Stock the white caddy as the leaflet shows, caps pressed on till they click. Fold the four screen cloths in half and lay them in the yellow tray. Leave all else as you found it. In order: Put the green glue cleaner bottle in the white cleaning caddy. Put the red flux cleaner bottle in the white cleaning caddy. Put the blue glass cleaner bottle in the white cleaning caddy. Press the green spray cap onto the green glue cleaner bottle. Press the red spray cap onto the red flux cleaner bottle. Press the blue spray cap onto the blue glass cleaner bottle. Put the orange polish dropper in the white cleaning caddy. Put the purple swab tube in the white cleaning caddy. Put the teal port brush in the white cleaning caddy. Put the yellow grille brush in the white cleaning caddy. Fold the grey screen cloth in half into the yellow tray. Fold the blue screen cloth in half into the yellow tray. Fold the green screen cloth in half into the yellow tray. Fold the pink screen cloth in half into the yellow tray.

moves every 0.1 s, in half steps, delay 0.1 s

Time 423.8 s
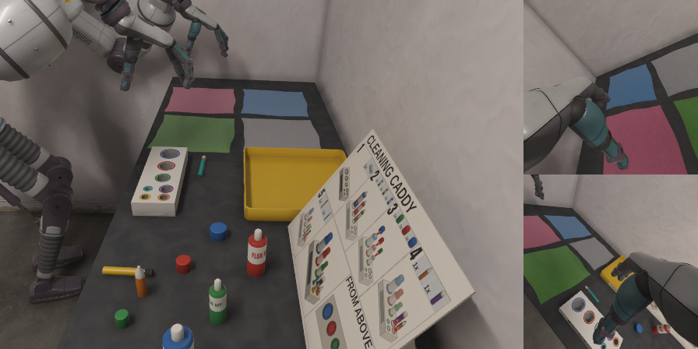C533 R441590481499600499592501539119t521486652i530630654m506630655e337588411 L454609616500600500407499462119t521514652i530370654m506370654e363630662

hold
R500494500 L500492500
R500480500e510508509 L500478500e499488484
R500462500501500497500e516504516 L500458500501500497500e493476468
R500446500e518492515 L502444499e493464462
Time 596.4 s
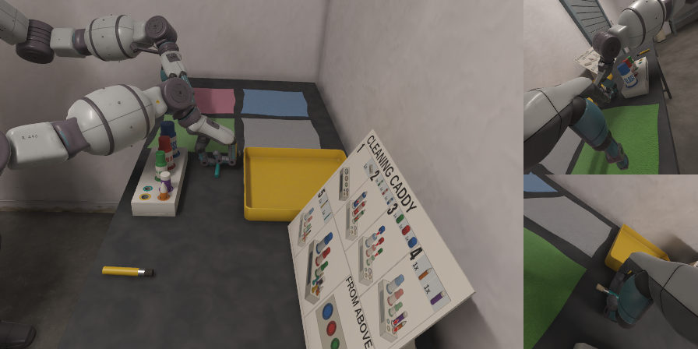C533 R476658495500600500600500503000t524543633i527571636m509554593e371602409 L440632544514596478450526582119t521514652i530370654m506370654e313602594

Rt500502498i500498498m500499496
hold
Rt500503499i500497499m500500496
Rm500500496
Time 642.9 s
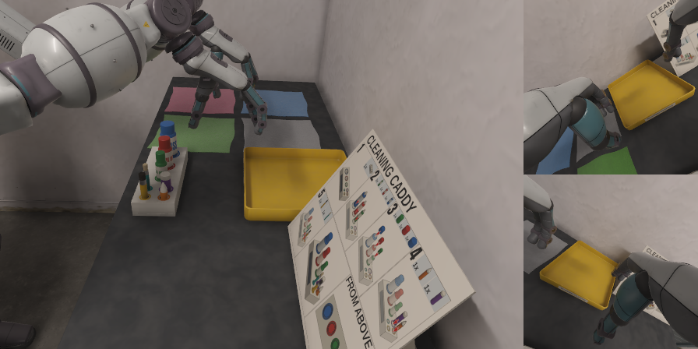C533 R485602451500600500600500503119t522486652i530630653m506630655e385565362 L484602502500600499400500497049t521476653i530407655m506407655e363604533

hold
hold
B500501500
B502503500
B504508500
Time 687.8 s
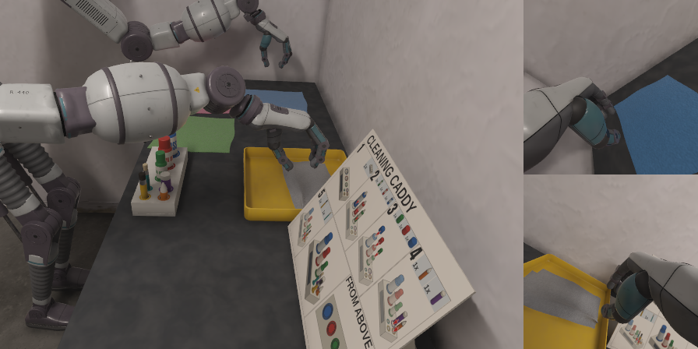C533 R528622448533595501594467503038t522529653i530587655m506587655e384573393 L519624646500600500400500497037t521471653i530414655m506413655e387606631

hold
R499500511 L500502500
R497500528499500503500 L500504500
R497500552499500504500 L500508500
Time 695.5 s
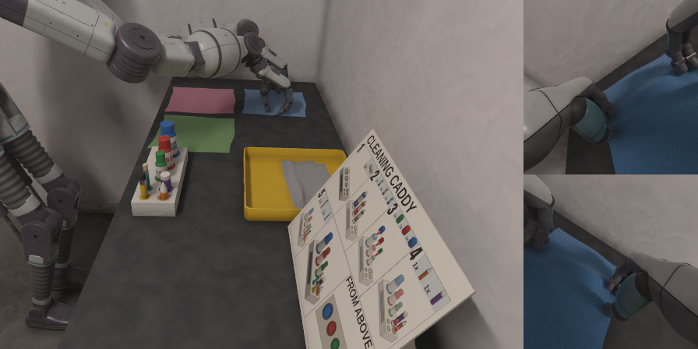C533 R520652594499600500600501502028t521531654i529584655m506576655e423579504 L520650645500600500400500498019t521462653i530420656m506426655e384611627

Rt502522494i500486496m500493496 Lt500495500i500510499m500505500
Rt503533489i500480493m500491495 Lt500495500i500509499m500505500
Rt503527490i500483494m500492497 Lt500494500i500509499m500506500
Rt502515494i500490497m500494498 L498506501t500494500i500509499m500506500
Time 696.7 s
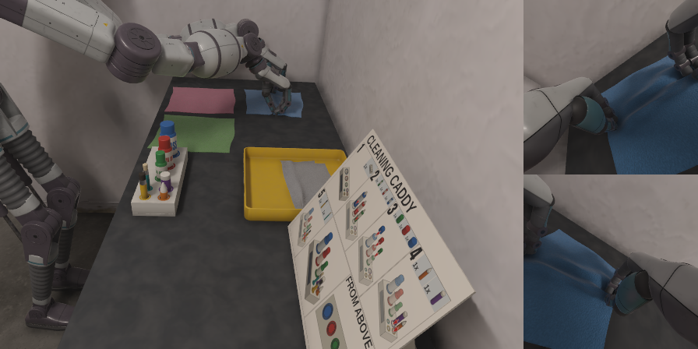C533 R520653594499600500600501502000t523552650i529570653m506564652e422580504 L519651645499600500400499499000t521449654i530437655m506440654e384611627

hold
Rm500495498 Lt506467485m501509495
Rt502523490i499483493m500494497
Rm500494497
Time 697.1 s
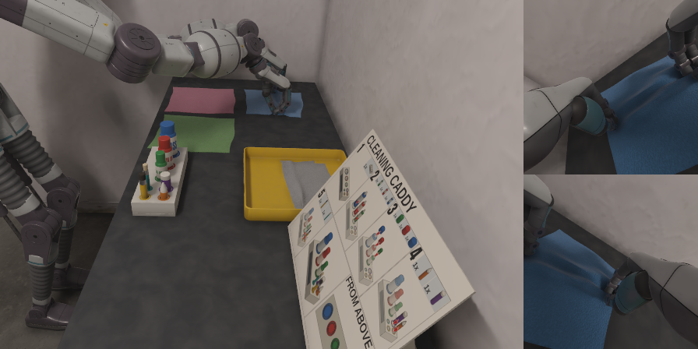C533 R520653594499600500600501501000t523552651i530570654m506562652e422580504 L519651645499600500400499499000t520448654i531439655m505442653e384611627

Rt502523490i499482493
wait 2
Rt502524490m500497499 L503498501
L503492501
L503490501
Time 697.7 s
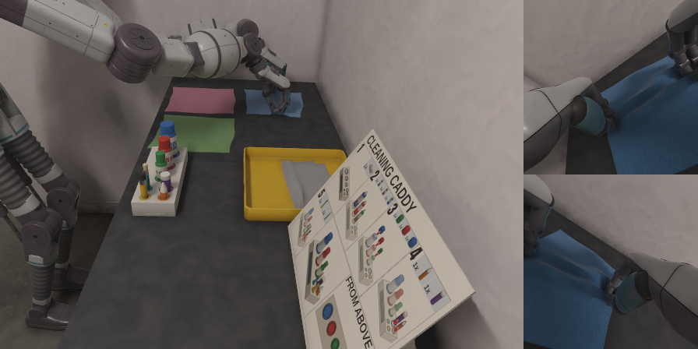C533 R520653594499600500600501502000t523552651i530570654m506559651e422580504 L519650645499600500400499499000t520448654i531439655m505442653e384611628

Ri499481492m501497498 L503490501
hold
hold
Rm500497499
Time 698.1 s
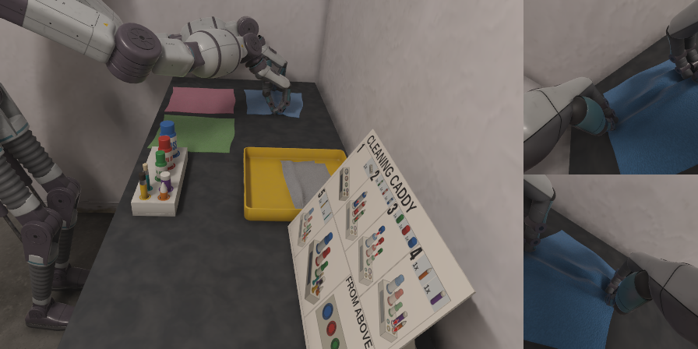C533 R520653594499600500600501502000t522552651i528570654m507558650e422580504 L519648645499600500400499499000t520448654i531439655m505442653e384611628

hold
Lt501501499i499497500m501493501
Li500496500
L502504499t500501499i500497500
Lt501491497i500505498m500501500
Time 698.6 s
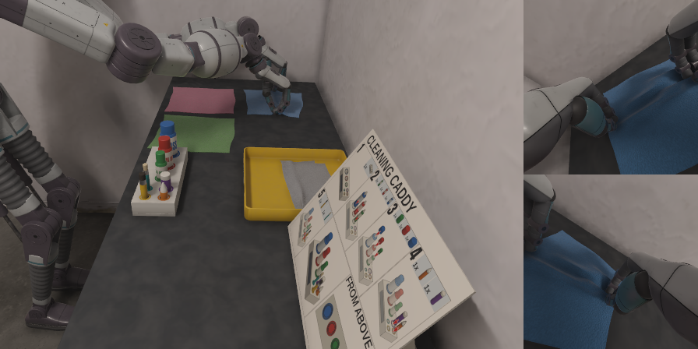C533 R520653594499600500600501502000t522552651i528570654m506558651e422580504 L519648645499600500400499499000t520449653i530435655m506438654e384611628

Lt501496499i500503499m500501500
Lt501494498i500504498m500502499
Lt501498500i500502500m500501500
Li500502500
Lt501501500i500499500m500498500
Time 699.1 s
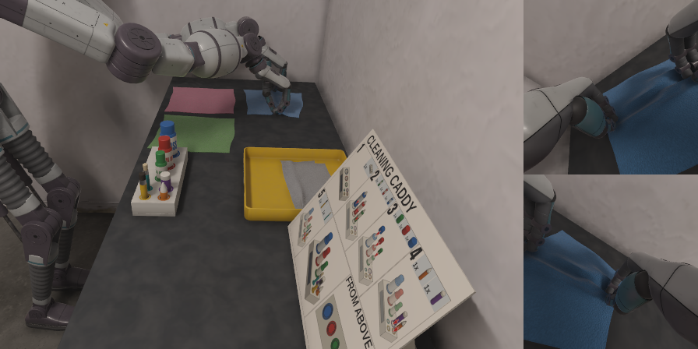C533 R520653594499600500600501502000t522552651i528570654m506558651e422580504 L519649645499600500400499499000t520448652i531435655m506437654e384611628

Lt500512501i500488501m500491501
Lt501520501i501480501m499477501
Lt500527500i499476500m500473501
Li499482499m501482499
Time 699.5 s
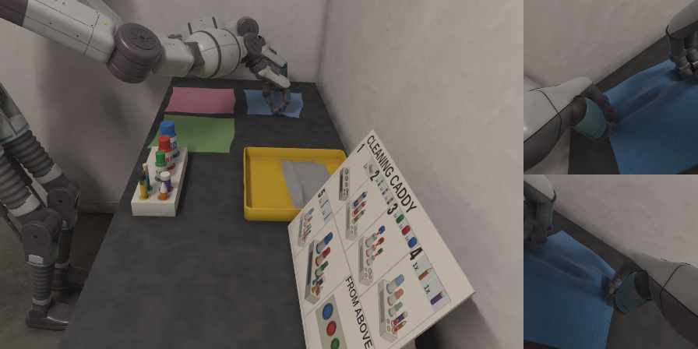C533 R520653594499600500600501502000t522552651i528570654m506558651e422580504 L519649645499600500400499499022t521463654i532420656m505421655e384611628

Lt500510499m501491499
hold
Lt501500500i499500499
hold
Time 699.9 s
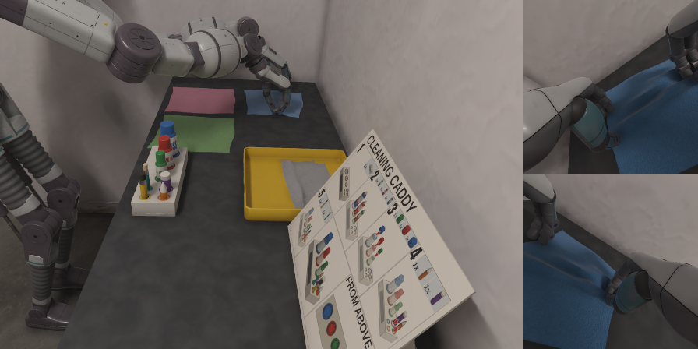C533 R520653594499600500600501502000t522552651i528570654m506558651e422580504 L519649645499600500400499499050t521477653i531406655m506407654e384611628

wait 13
L502504499
L502506499
L502508499
hold
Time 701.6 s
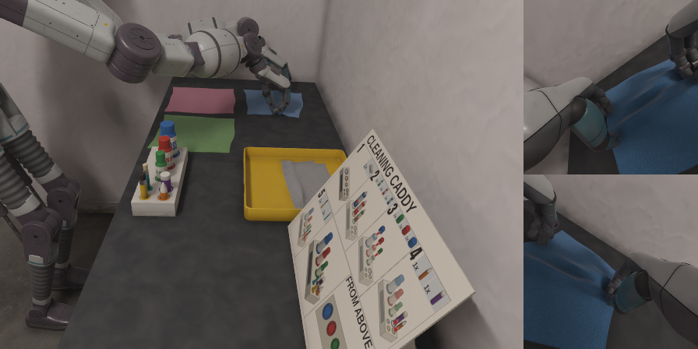C533 R520653594499600500600501502000t522552651i528570654m506558651e422580504 L519649645499600500400499499049t521477653i530407654m506407654e384611628

hold
hold
hold
L500506500
L500510500
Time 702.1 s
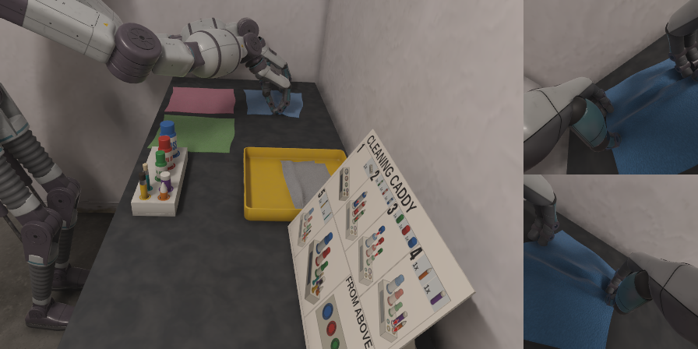C533 R520653594499600500600501502000t522552651i528570654m506558651e422580504 L519650645499600500400499499049t521477653i530407654m506407654e384611628

Rt503524489 L502512499
L503510501
L503510501
Li500499501
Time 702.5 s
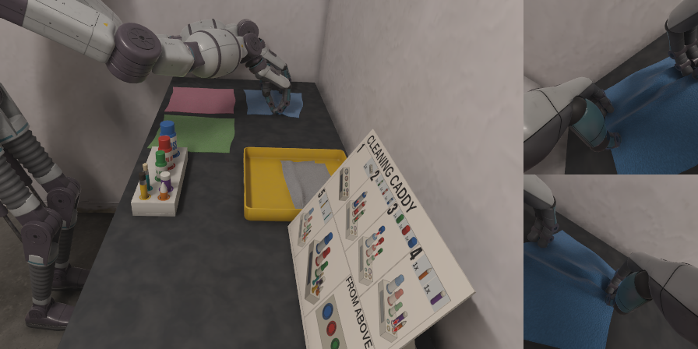C533 R520653594499600500600501502000t522552651i528570654m506558650e422580504 L519651645499600500400499499049t521477653i530408654m506408654e384611627

L500512500m500499501
Li500498501
hold
hold
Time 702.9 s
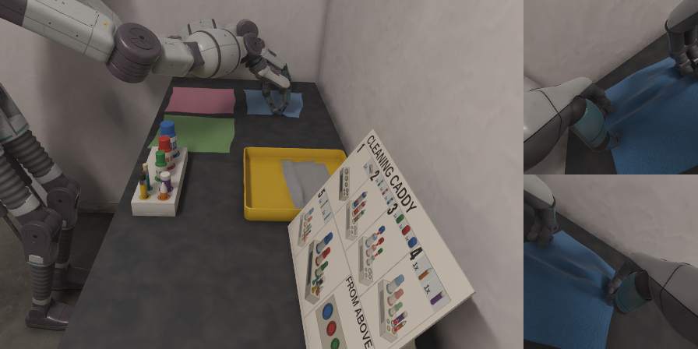C533 R520653594499600500600501502000t522552651i528570654m506557650e422580504 L520651645500600500400500499049t521477653i530409655m506408654e383611627

L503512501
Li501497500
hold
L500510500m500498501
Li500496501
hold
Lt500500501
hold
Lt500497500i500503500m500503500
Lt500494500i500506500m500505500
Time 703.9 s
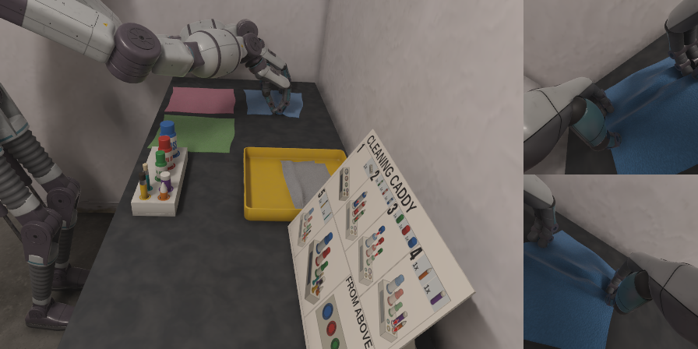C533 R520653594499600500600501502000t522552651i528570654m506557650e422580504 L519651645500600500400500499049t522477654i530407655m506407655e383611627

L503510501m500506500
Lt500494500i500506500m500506500
Lt500494499i500507499m500506499
Lt500494499i500503499m500506499
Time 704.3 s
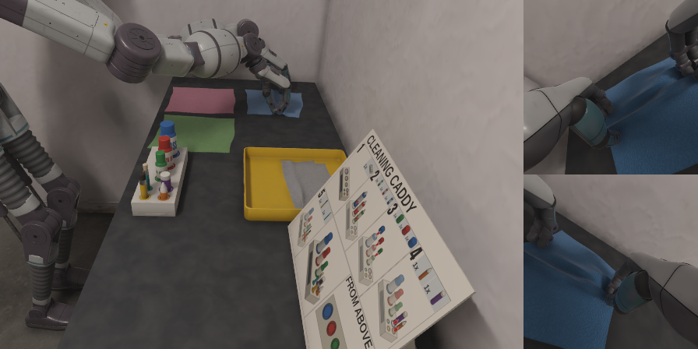C533 R520653594499600500600501502000t522552651i528570654m506557650e422580504 L520651645500600500400500499041t522473654i530410655m506412655e384611627

Lt500495500m500505500
Lt500496500m500504500
Lt500496500i500501500m500504500
L500510500t500496500m500505500
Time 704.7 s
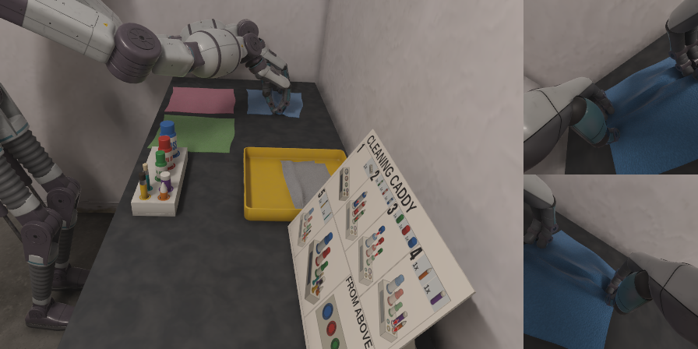C533 R520653594499600500600501502000t522552651i528570654m506557650e422580504 L520651645500600500400500499031t522467653i530412654m506418654e384611627

Lt500496500m500505500
Lt500495500m500505500
Lt500494500m500505500
L503512501t500493499m500505500
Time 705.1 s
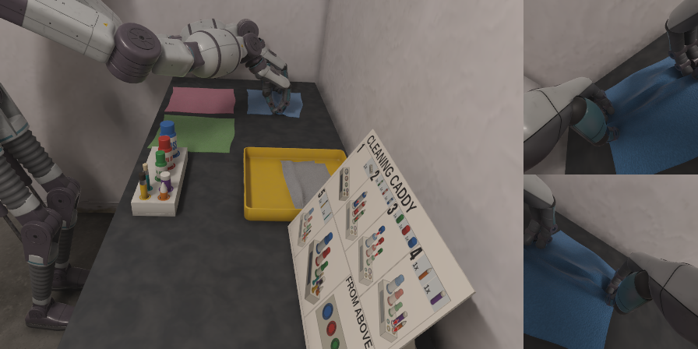C533 R520653594499600500600501502000t522552651i528570654m506557650e422580504 L519651645499600500400499499026t522465654i530412655m506424655e384611627

L503512501t500492499m500506500
Lt500491499m500506500
L503510501m500506500
Lt500493499m500501499
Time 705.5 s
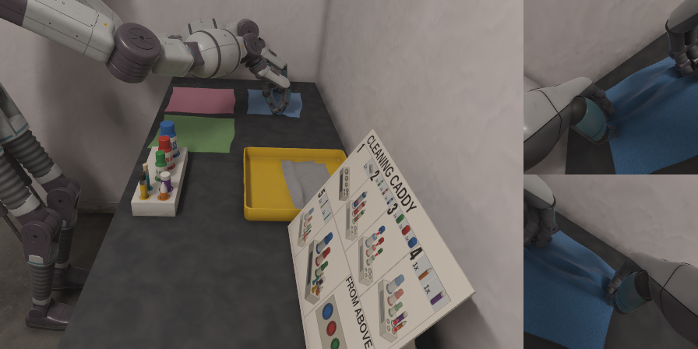C533 R520653594499600500600501502000t522552651i528570654m506557650e422580504 L520651645499600500400499499017t522459654i530412655m506430655e384611627

Lt500495500
L498512501t500496500
Lt500495500
Lt499494500
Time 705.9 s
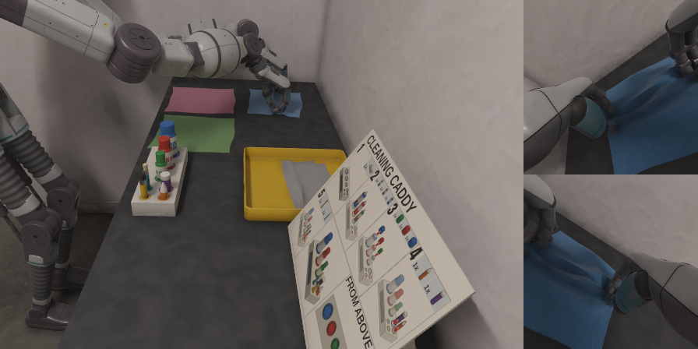C533 R520653594499600500600501502000t522552651i528570654m506557650e422580504 L520651645499600500400499499013t522454654i530411655m506430654e384611627

hold
Lt501487496i500509499m500504499
L503510501t502476490i500517496m500509497
Lt504466484i499522494m501512495
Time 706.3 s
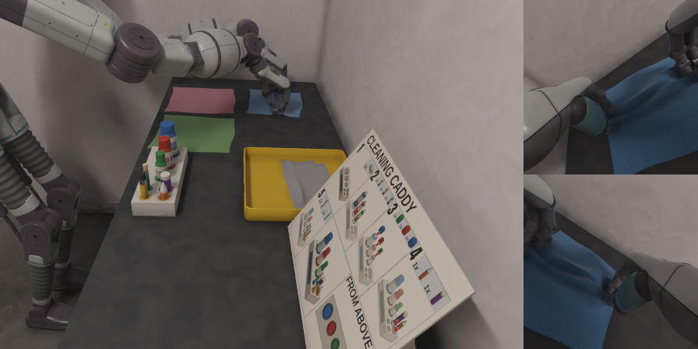C533 R520653594499600500600501502000t522552651i528570654m506557650e422580504 L519651645499600500400499499009t522452654i530414655m506431654e384611627

Lt503473487
L500510500
hold
hold
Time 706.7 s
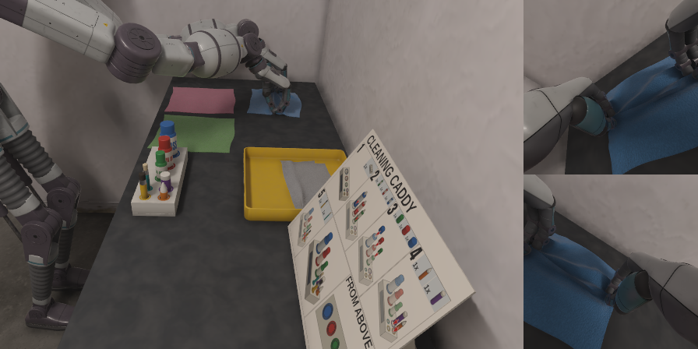C533 R520653594499600500600501502000t522552651i528570654m506557650e422580504 L519651645499600500400499499000t523444652i529422653m506433654e384611627

hold
hold
hold
hold
hold
L502512499
hold
Lm500510496
L500510500
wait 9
R501504497 L500504500
R501494497e508486493 L500494500
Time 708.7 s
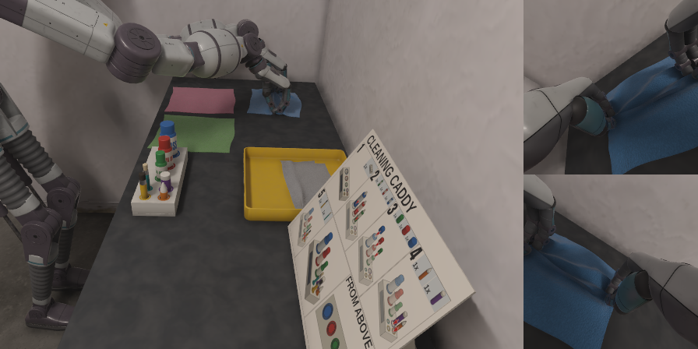C533 R520653594499600500600501502000t522552651i528570654m506557650e422580504 L519651644499600500400499499000t523444652i529422653m506433654e383611627

R501482497e518474485 L498482501
R499470496e521464482 L497470499
R497470497e521464482 L496470499
R497466499e522460484 L496468499
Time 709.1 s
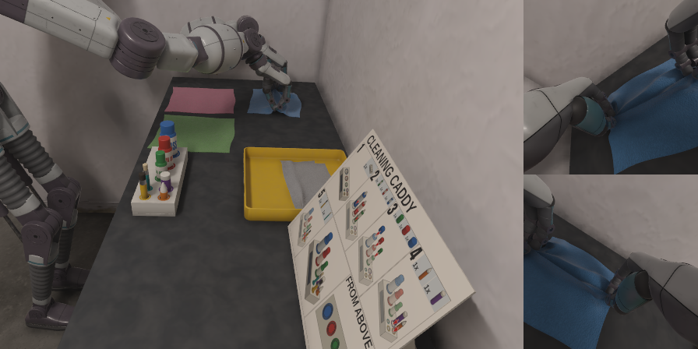C533 R520647594500600500600500501000t522552651i528570654m506557650e427573500 L519645644499600500400499499000t523442651i529423653m506434654e384610628

R496472499e520462485 L496472499
R499470498e520460485 L496470501498500501500
R499470496e515468488 L498468501
R497470497 L496470499
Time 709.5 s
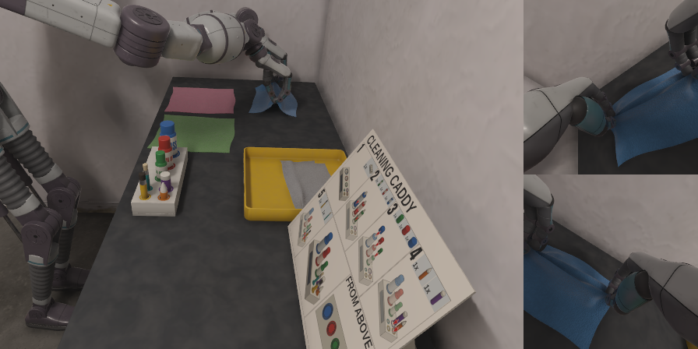C533 R519640593499600500600501501000t522552651i528570654m506557650e431566497 L518638644499600500400499499000t523442651i529423653m506434654e384610629

R497468499 L497470497
R499470498 L495470498
R499468498 L496470499
R499468498 L497468499
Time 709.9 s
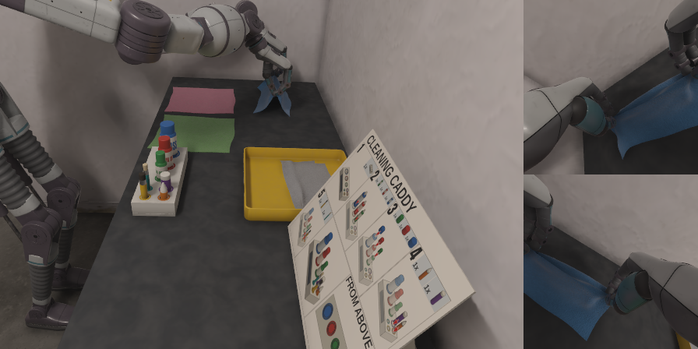C533 R519634593499600500600501501000t522552651i528570654m506557650e432564495 L518632644499600500400499499000t523442651i529423653m506434654e385609630

R497468499 L497468499500498500500
R497470497 L497468499
R497470499 L496470499
R497468499500498500500e507480491 L498468501
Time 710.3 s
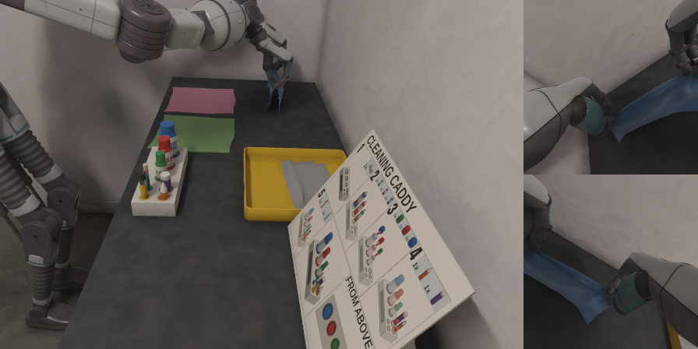C533 R519626593499600500600501501000t522552651i528570654m506557650e433560493 L517624644500600500400500498000t523442651i529423653m506434654e386607631

R497468499e509480490 L496470501
R501468497 L496468499
R499472496 L496470499
R499468498 L498468501
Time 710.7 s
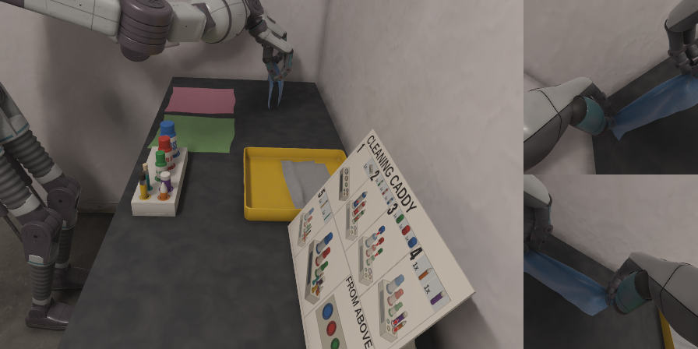C533 R518620593499600500600501502000t522552651i528570654m506557650e435557491 L516618643500600500400500498000t523442651i529423653m506434654e387606632

R499470498 L497470499
R497478499498500501500 L497478499
R497484499 L498482501
R500488500 L500488500
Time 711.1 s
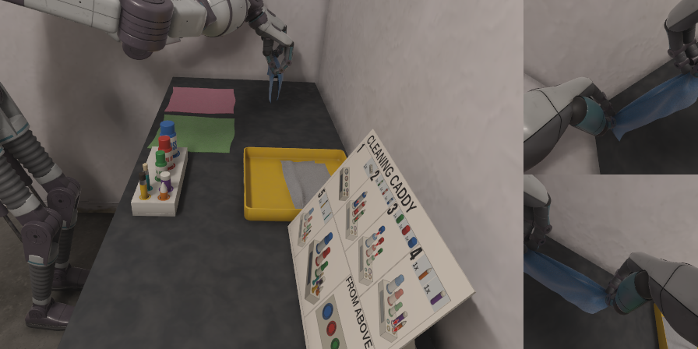C533 R518614592499600499600501502000t522552651i528570654m506557650e435555490 L516612643500600500400500498000t523442651i529423653m506434654e388604633

L500496500
R500498500 L500500500
R499500498
hold
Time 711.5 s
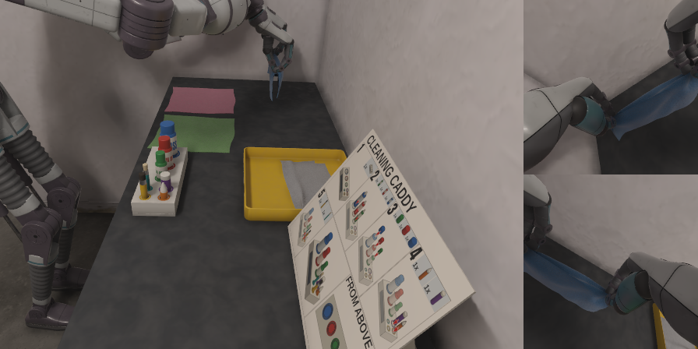C533 R518613592499600499600501502000t522552651i528570654m506557650e435554490 L516611643499600500400499498000t523442651i529423653m506434654e389604633

hold
hold
hold
hold
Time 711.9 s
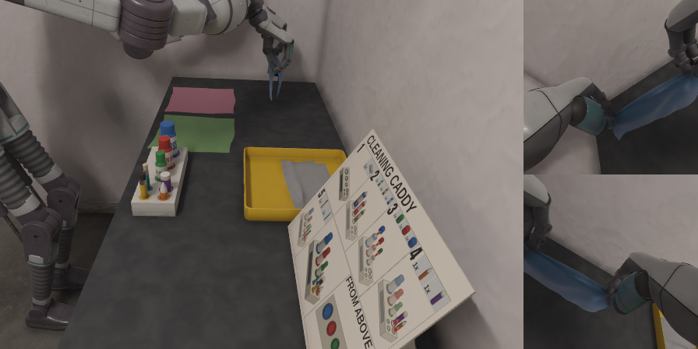C533 R518613592499600499600501502000t522552651i528570654m506557650e435554490 L516611643499600500400499498000t523442651i529423653m506434654e389604633

hold
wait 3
R501500485 L502500487
R504498469499500498500e503498465 L504498469499498498500
R506498449501500497500e503498448 L506496449
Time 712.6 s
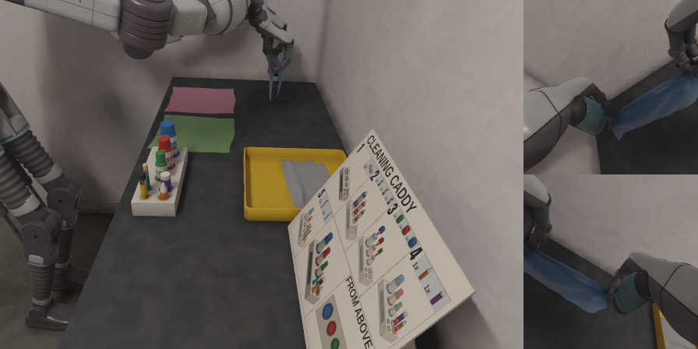C533 R518613590499600499600501502000t522552651i528570654m506557650e436554487 L516611642500600499400500498000t523442651i529423653m506434654e389605631

R508496438501500497500e502500438 L506496439501500496500
R509496433501500496500e499502435 L507496434
R507498434e497502436 L508500436501500497500
R506498437499500498500e496500438 L510494437501500496500
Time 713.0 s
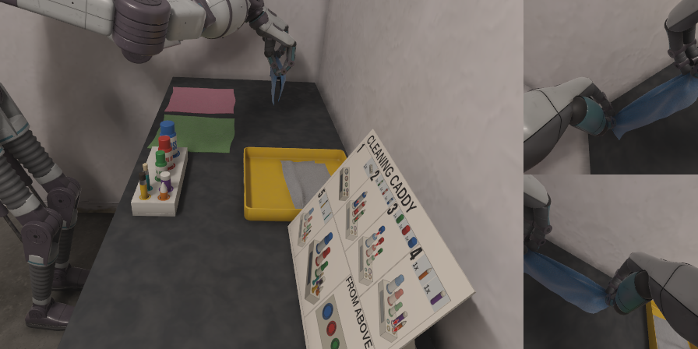C533 R520613578503600500600498502000t522552651i528570654m506557650e436555474 L517611629502600500400502497000t523442651i529423653m506434654e390608625

R508498436499500498500e494500439 L508496436
R508500436501500497500e492502439 L506498437499500498500
R509496435501500496500 L509496433501500496500
R509496433 L509496435
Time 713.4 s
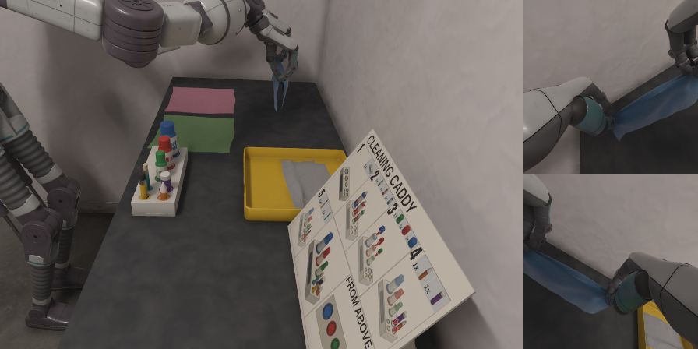C533 R522612566504600500600496502000t522552651i528570654m506557650e435555464 L519610617504600500400504498000t523442651i529423653m506434654e390609620

R507498434499500498500 L507500434499500496500
R508496436501500496500e489496443 L508496436499500496500e504500492
R508496436 L508496436501500496500e503496501
R508496436501500497500 L508496438e505498490
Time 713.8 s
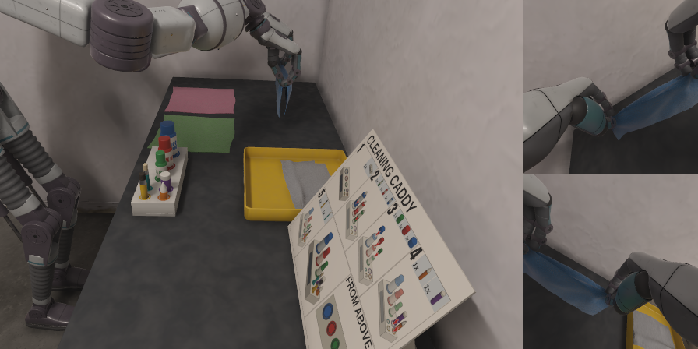C533 R524611550508600500600492502000t522552651i528570654m506557650e432554449 L521609601507600500400507497000t523442651i529423653m506434654e392610615

R508496436499500498500 L507498434499500496500e507498491
R507498434499500496500 L507498434499500496500e508494504
R509496435501500496500 L508496436501500496500e508494493
R508496436 L508496436e510494486
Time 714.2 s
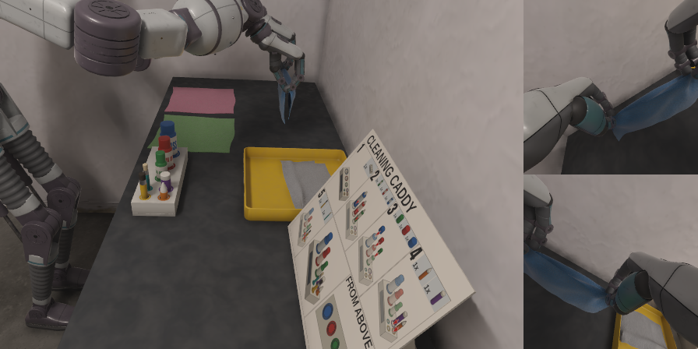C533 R525611538510600500599490502000t522552651i528570654m506557650e429554441 L522608589510600500401510497000t523442651i529423653m506434654e393609614

R508498436501500497500 L507498434499500496500e512490498
R508498436501500496500 L508496436499500496500e513490495
R508496436 L509496435499500496500e516488497
R508496436499500498500 L509498433499500496500e517484500
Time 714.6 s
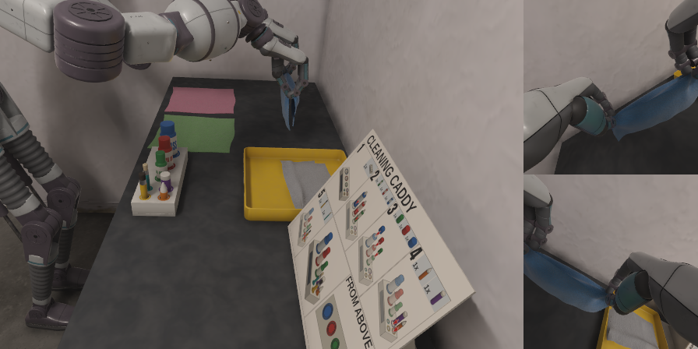C533 R527610523513599500599487502000t522552651i528570654m506557650e424553428 L524607574512599500401512497000t523442651i529423653m506434654e396606612

R508498436501500496500 L508498438501500496500e515486495
R508498436 L508494436e518482496
R507498434501500497500 L507498434499500496500e519484493
R508498436501500496500 L508496436499500496500e519484489
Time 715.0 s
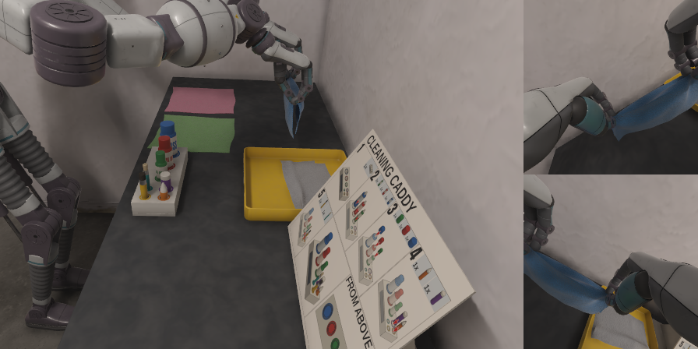C533 R529609511515599500599485502000t522552651i528570654m506557650e420552421 L526607562515599501401515497000t523442651i529423653m506434654e399604611

R508498436 L507496434499500496500e523478492
R508498436499500496500 L508496436499500496500e524474496
R509496435501500496500 L510496437501500496500e527470497
R510500437 L509500435e524478483
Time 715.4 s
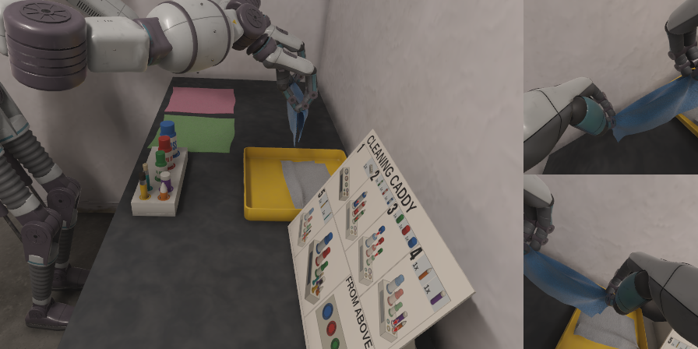C533 R531608496518598500598482503000t522552651i528570654m506557650e414551410 L528606546518598500402518496000t523442651i529423653m506434654e406597609

R512500437501498496500 L512500437499500496500e519488468
R512500437501500496500 L512502437499502496500
R512502437501500496500 L512502437500502494500
R515502438500500494500 L514502436500500494500
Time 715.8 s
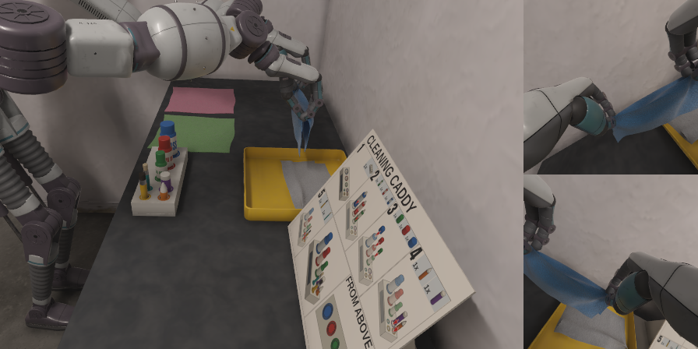C533 R533609484520598501598480503000t522552651i528570654m506557650e410550405 L530606534520598500402520497000t523442651i529423653m506434654e409595603

R516506437500500494500 L516504437500500494500
R517508439502500493500e480496477 L517506439499500492500
R520508440501500491500 L519508438499500492500
R520506440499500492500 L519508438499500492500
